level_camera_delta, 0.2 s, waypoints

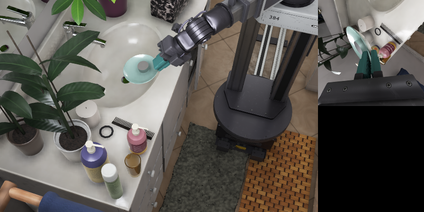R -22 978 789, -69 72 -11, 71 70 12, 6. Base. Camera 1257, -2 84 54, 100 2 0

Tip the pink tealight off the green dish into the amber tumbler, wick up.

R543500491499499500494 B500500500
